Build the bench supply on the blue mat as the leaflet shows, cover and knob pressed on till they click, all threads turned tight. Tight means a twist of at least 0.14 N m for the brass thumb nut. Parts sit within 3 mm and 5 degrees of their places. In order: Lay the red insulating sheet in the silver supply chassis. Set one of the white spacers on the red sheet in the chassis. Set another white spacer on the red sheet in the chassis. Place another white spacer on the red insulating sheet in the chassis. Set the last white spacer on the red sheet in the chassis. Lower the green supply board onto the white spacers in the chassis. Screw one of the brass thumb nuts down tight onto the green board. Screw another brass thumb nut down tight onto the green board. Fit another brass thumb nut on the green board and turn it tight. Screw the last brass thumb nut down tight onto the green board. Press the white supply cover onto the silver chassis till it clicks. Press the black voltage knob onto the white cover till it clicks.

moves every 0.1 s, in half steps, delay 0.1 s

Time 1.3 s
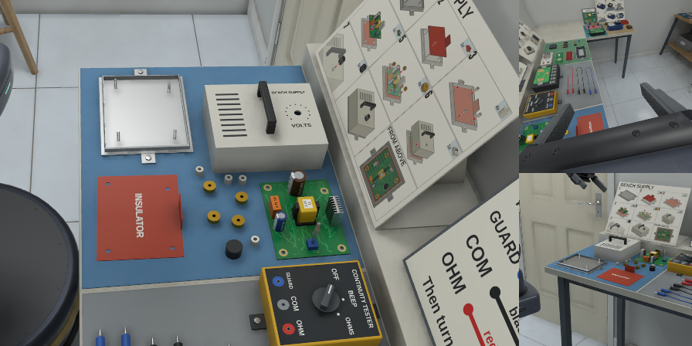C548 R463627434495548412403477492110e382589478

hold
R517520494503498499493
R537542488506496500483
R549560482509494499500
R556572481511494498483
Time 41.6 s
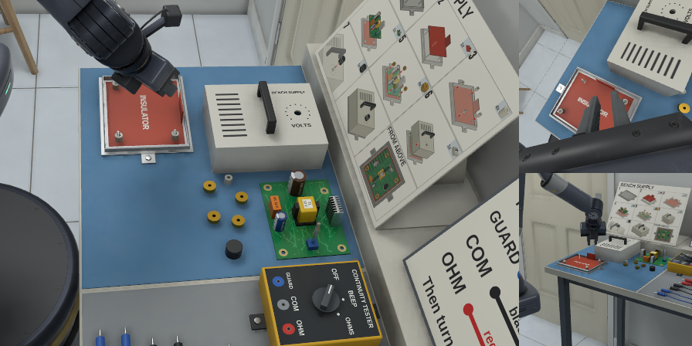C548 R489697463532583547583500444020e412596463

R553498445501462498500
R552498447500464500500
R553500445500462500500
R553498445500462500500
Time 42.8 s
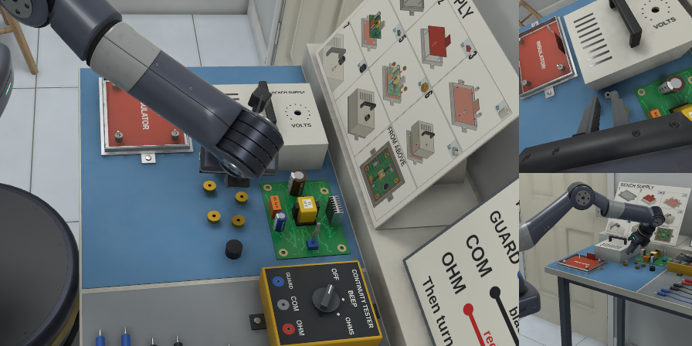C548 R516710436496582557600501505020e448632441

R500504500
hold
hold
R497498501
R497500503
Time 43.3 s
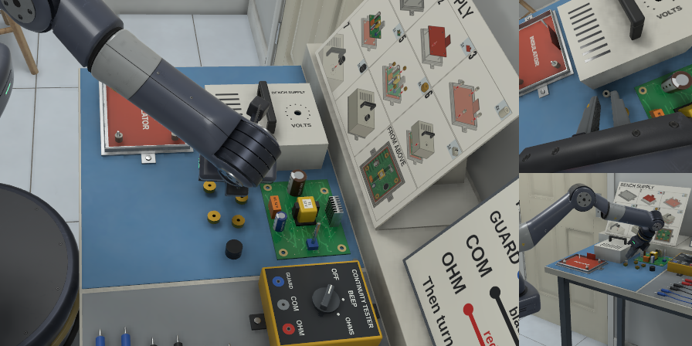C548 R516713436497582557600500505020e448633440

R498512516501500498500
R498524529
R498532523
R497532507
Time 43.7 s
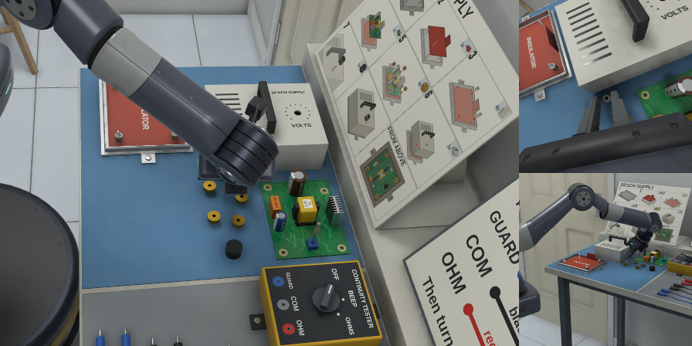C548 R516716439497582557600500505020e448633442

R497520501
hold
hold
R500498500500500500480
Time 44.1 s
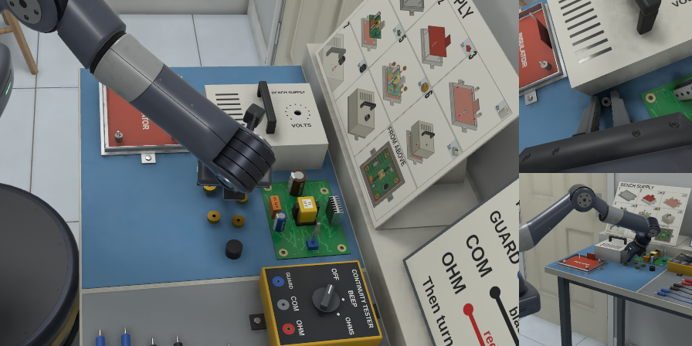C548 R515720440497582557600500505020e449634442

hold
hold
hold
hold
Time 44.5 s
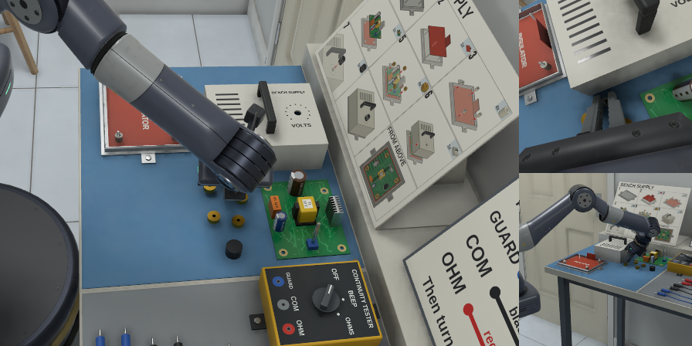C548 R516720440497582557600500505012e449634442

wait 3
R496498500
hold
R497498501
hold
hold
R497474501
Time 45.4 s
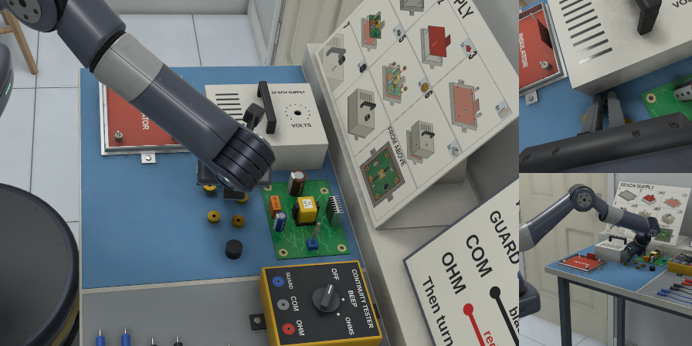C548 R515720440497582557600500505011e449634442

R497446501
R496420500
R494410504
R487422519500510500500
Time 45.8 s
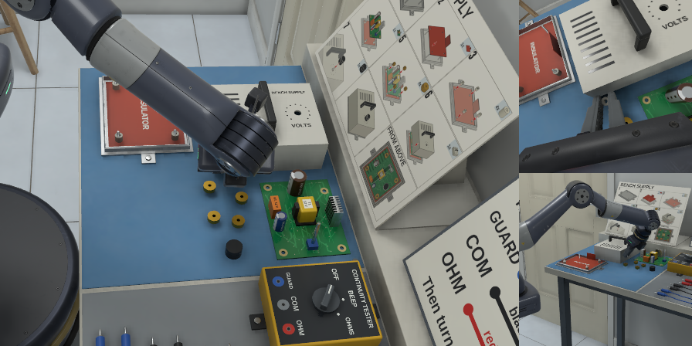C548 R515710440498582557600500505011e447629443

R478444535500520500500
R469468548500530500500
R462488556500536500500
R460498560500538500500
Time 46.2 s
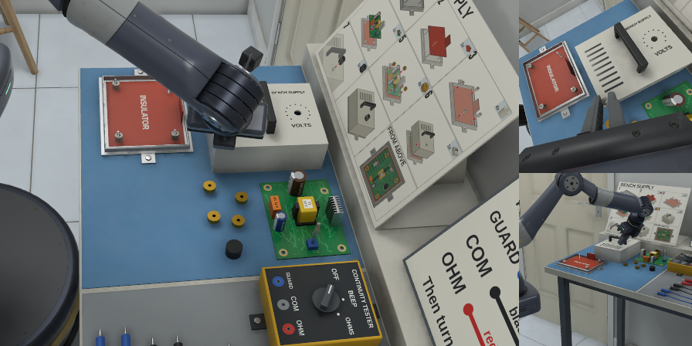C548 R511698447505582557600500491011e438616449

R461498558500538500500
R460498560503538499500
R459500557503538499500
R459500557500538500500
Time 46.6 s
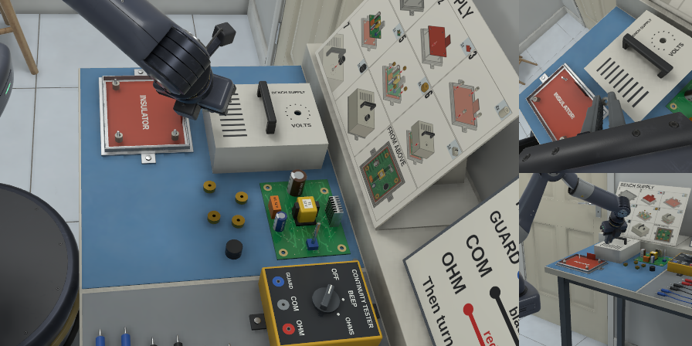C548 R503697460522582553593499463011e425603458

R461500558500538500500
R462508556500538500500
R464516551502538501500
R467528548502538501500
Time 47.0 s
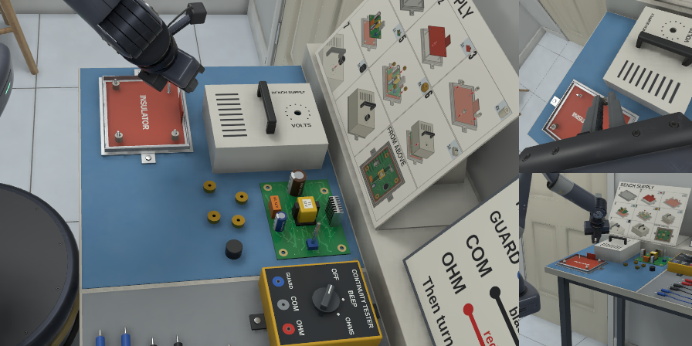C548 R495698472536582545578499438011e412595467

R470538546500538500500
R471544544500538500500
R470544540502536501500
R475538533502530501500
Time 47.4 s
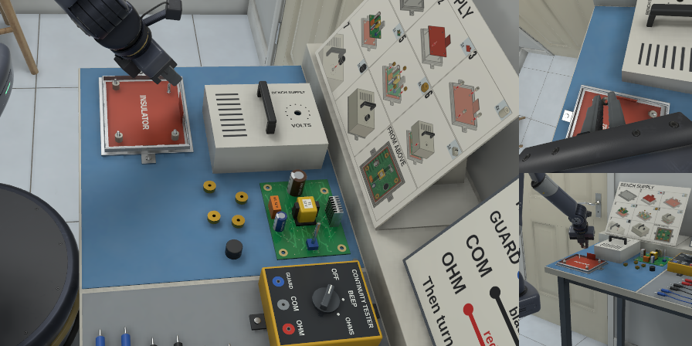C548 R488706483548582532557499418011e406593473

R479528526500524500500
R489514513500512500500
R495504502500504500500
hold
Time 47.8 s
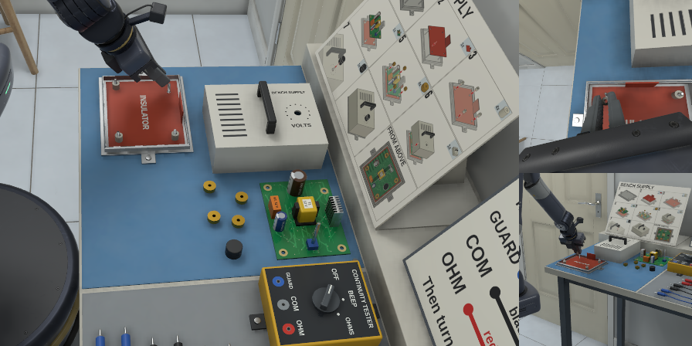C548 R483712488552582524542500409011e407593477

hold
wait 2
R501500498
hold
hold
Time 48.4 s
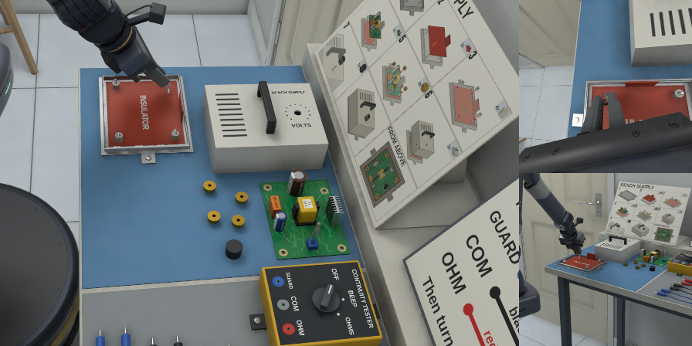C548 R483712488552582524542500409011e407593477

hold
R502500501
R506500502
R509502504
R509502504
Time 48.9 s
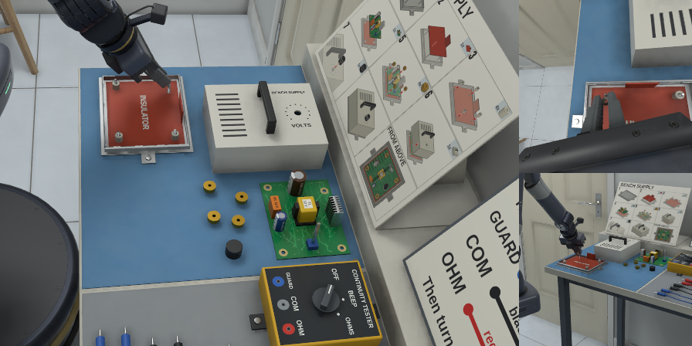C548 R484713488552582524542500409011e407593477

R509500504497500501500
R509500504
R507504503
R502508501
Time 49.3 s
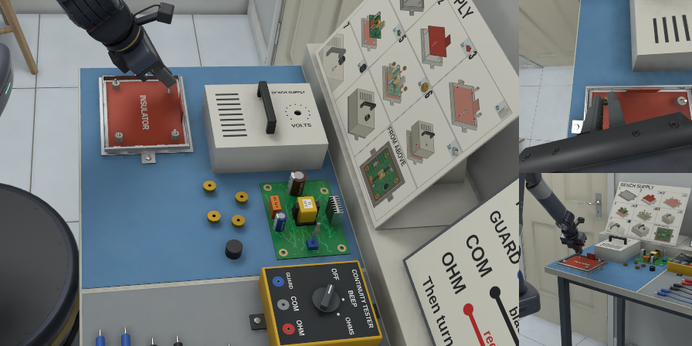C548 R487713489552582523542499409011e409594477

R500510500
R500510500
R500510500
R498510499
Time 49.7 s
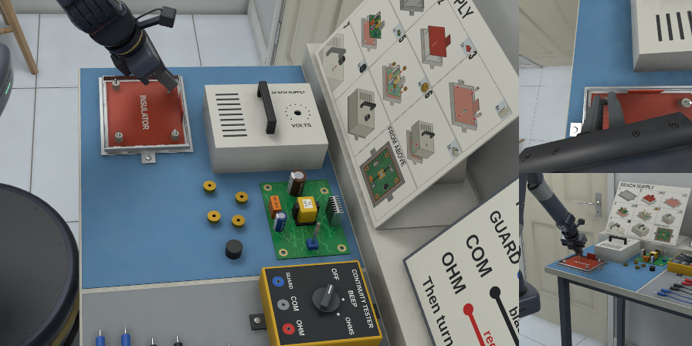C548 R487715489552582523542499409011e412595477

R499510497
R499510497
R500510500
R500510500
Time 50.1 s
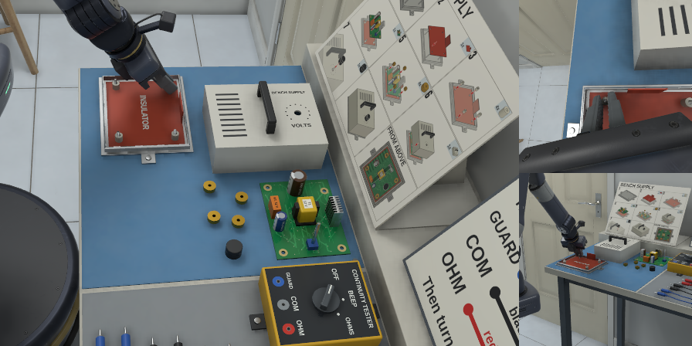C548 R487718489552583523542499409011e414595477

R501508498
R498500499
hold
R500498500
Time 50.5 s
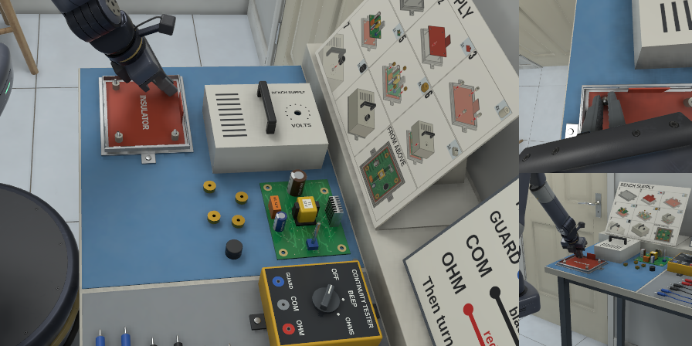C548 R487719489552582523542499409011e415596477

hold
hold
hold
R498500499500500500510
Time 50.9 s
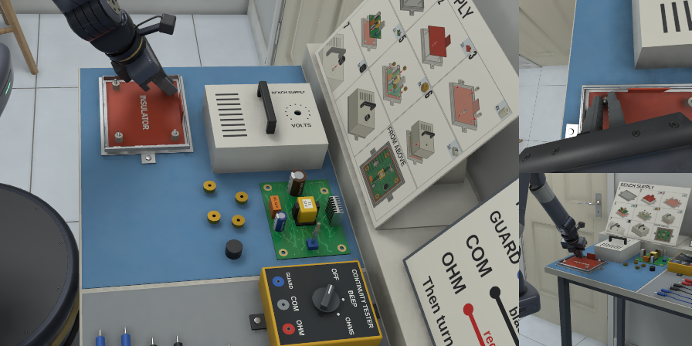C548 R487719489552583523542499409011e415596477

R499500497500500500506
hold
hold
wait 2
R497476501
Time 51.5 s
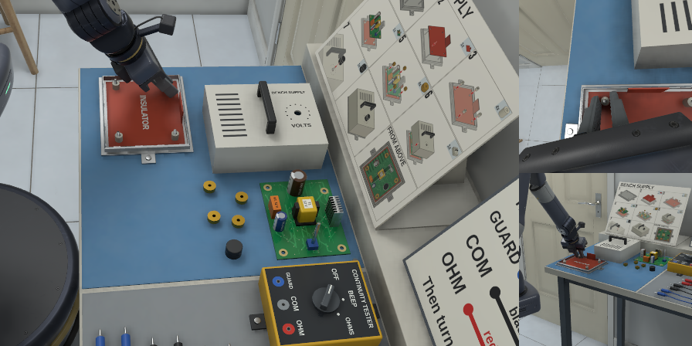C548 R487719489552583523542499409017e415596477

R497454501502500501503
R496436499
R500426494500500500505
R517424477498502499500
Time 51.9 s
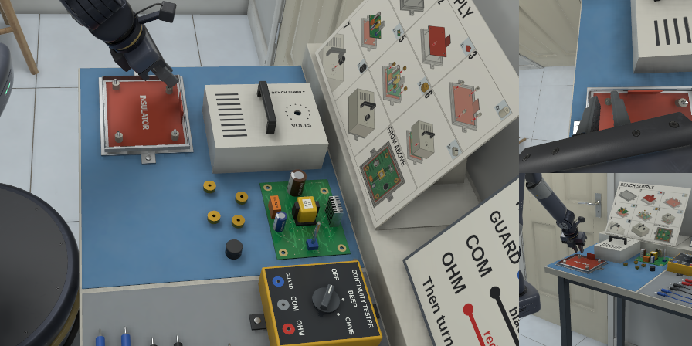C548 R487710490552582523542500409020e407593477

R536436456500506500503
R556462436502508501500
R567488425501508498503
R573500418501508498500
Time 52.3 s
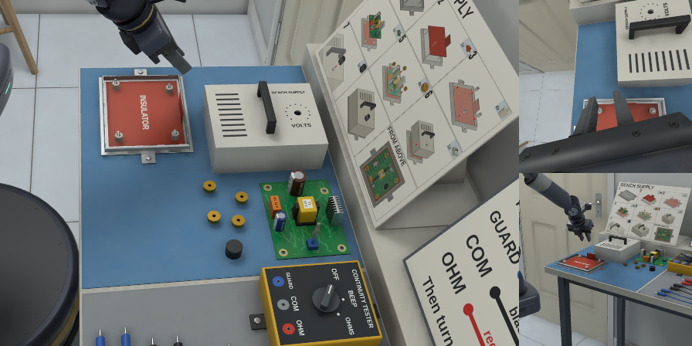C548 R494697481553582522539500408027e401591476

R573498418501510498503
R573498418501510498500
R570498422501510498503
R573498418499510497500
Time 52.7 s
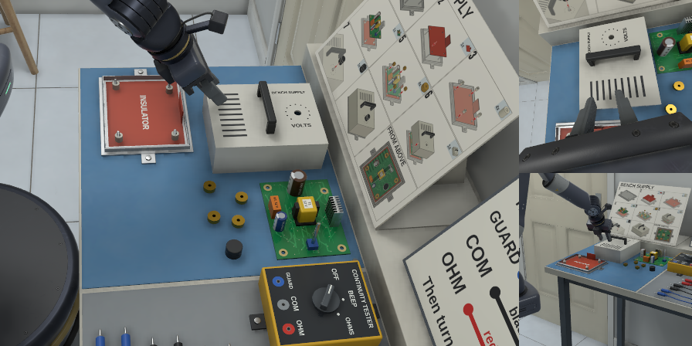C548 R512697461555581518532500405036e417597467

R570498422499508497503
R571498418501508498500
R571498420501510496503
R573498418501510496500
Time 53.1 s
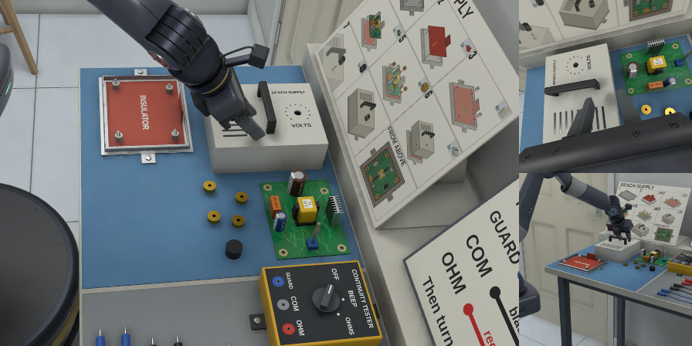C548 R526697446557581516526500404039e426603461

R573498420501510498503
R567508425499510497500
R562520431499510497500
R541536453
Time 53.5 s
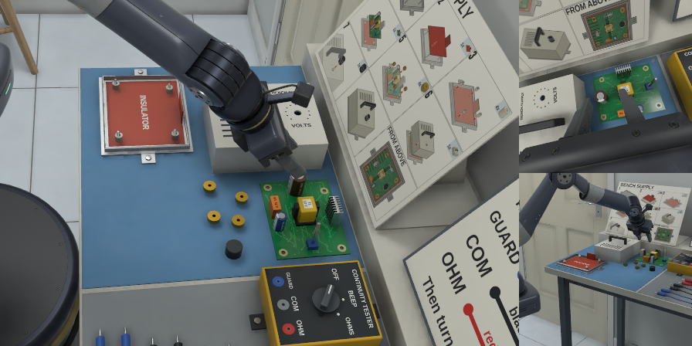C548 R542698429559580512519501402045e437614453

R518544479
R504530495
R497510501
R497500501
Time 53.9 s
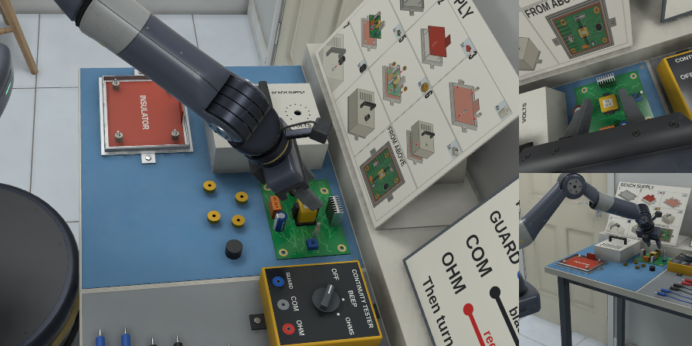C548 R548706423559580511517500401045e443622449

hold
R497502501
R499516502499500502500
R501532503
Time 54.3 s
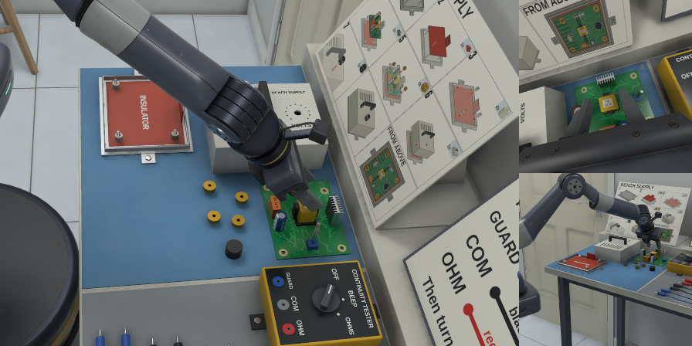C548 R548707423559580510517500401045e443622449

R501540503499500502500
R499538502
R500532500
R498526499
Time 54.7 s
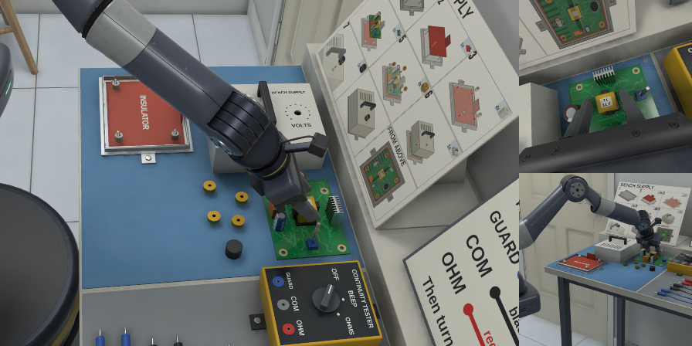C548 R548714423558581510517500401045e446626448

R497514501
R498502499
hold
R498498499500500500460
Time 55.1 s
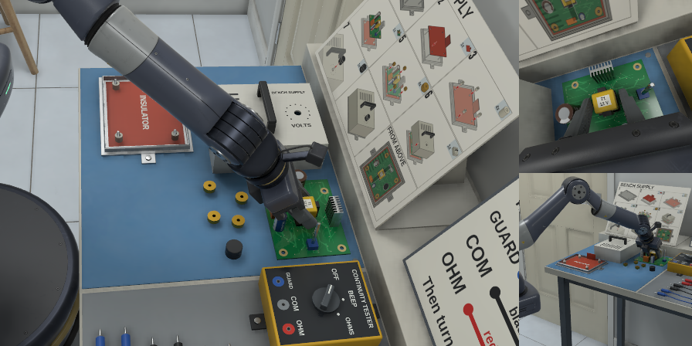C548 R548718423558581510517500401045e447627448

R497498501500500500460
R499498502500500500460
hold
hold
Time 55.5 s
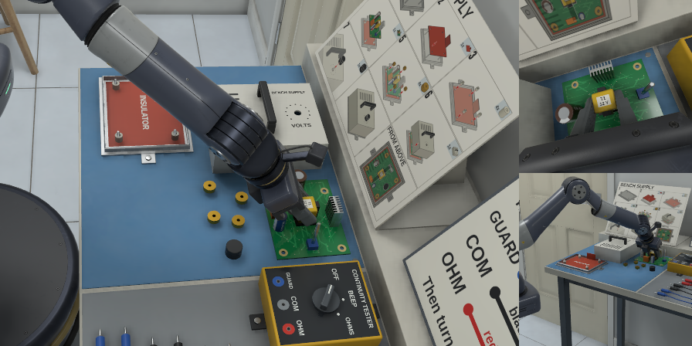C548 R548718423558581510517500401032e447627448

R498498499
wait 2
R496474500
R492450504
R485424511
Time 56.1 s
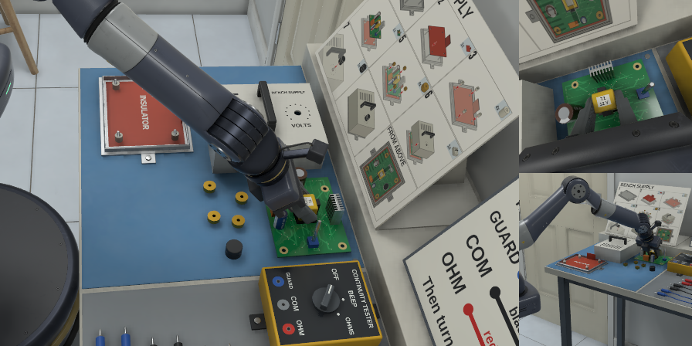C548 R548715423558581510517500401032e447626448

R474412518
R460410526
R448420536
R431446547
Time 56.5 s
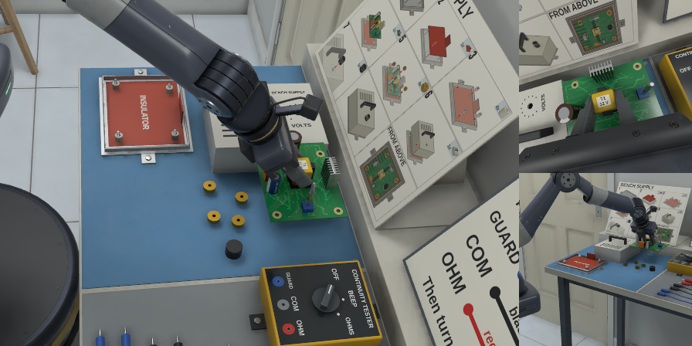C548 R542697428558581510517500401032e438615452

R421470556500500500500
R416486560
R413496561
R411500561
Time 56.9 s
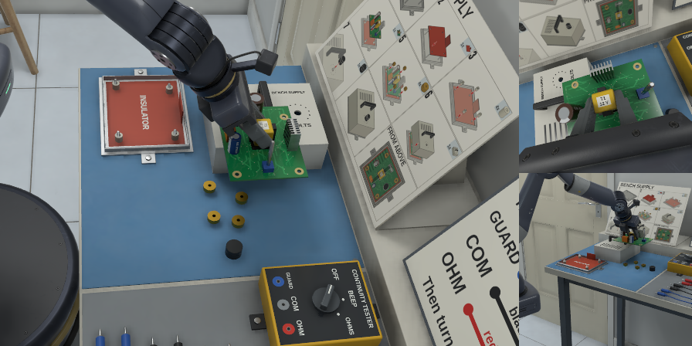C548 R525691440559581509517500401032e424602460

R411500561
R413498561
R413500561
R414500560
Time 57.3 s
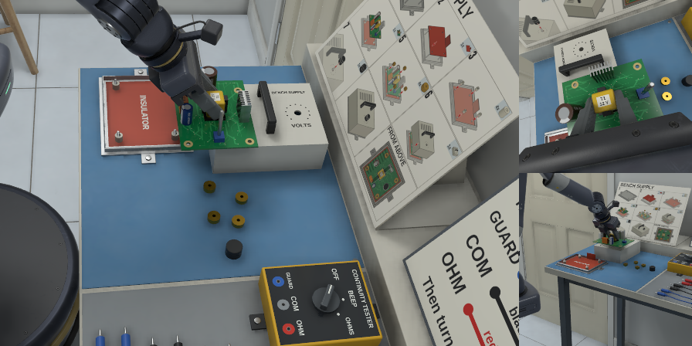C548 R506691453559581509517499401032e409594468

R413502561
R416512558
R420528553
R433550548503500499500
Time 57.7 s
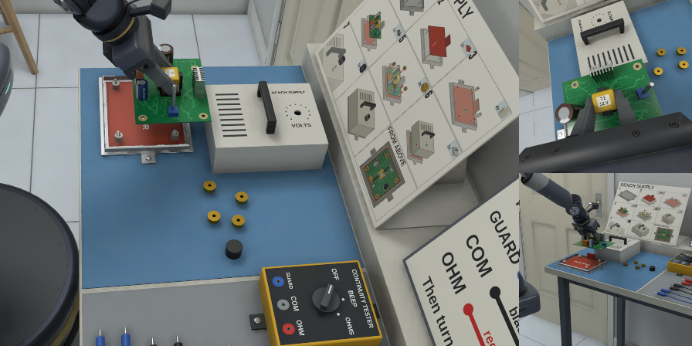C548 R487694466559581509517499401032e393590475

R446566542
R464564527
R480550514
R487534506
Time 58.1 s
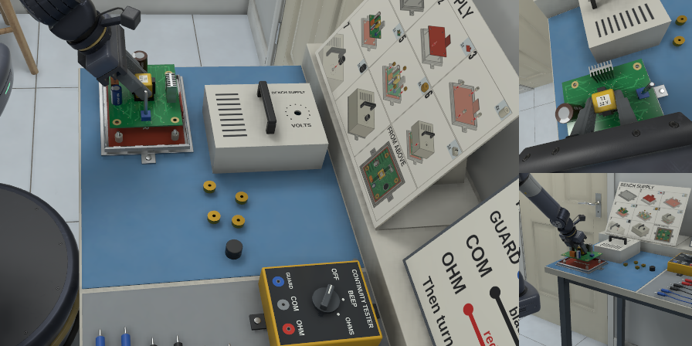C548 R477706474559580510516500401032e393590476

hold
hold
R500498500
hold
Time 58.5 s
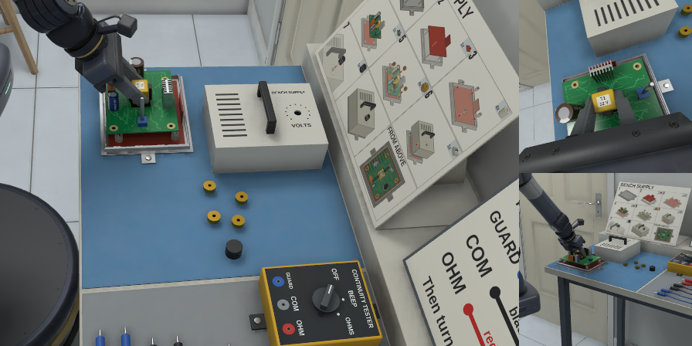C548 R476710474558581510517500401032e397590475

hold
R501498498
R504500500
R507504498
R507506498
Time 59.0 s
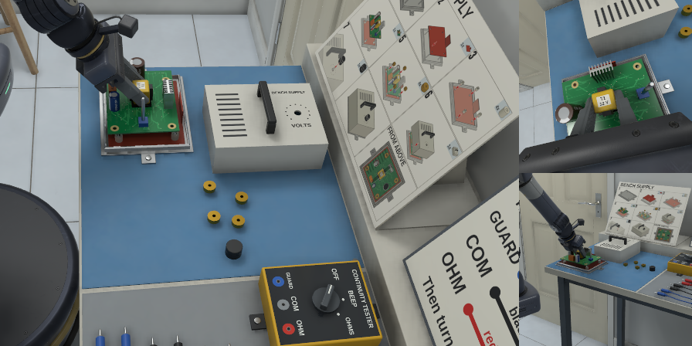C548 R476710475558581510517500401032e398590475

R507506498
R503506499
R500508500501502498500
R500508500
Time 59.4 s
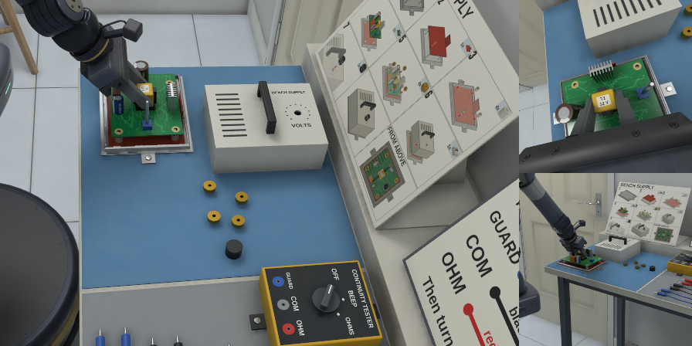C548 R478712474558581510517500401032e401591475

R500508500
R501508498
R498498499
hold
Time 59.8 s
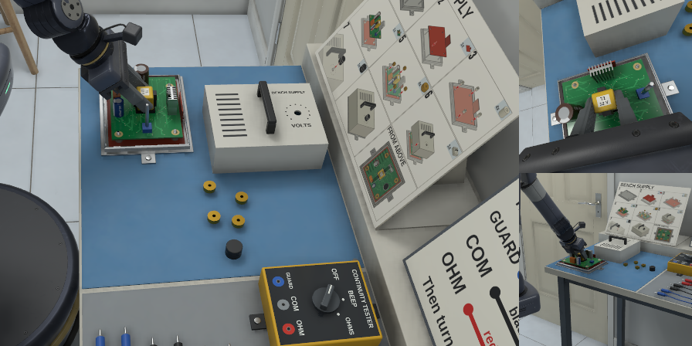C548 R478714475558581509516500401032e403592475

hold
hold
hold
hold
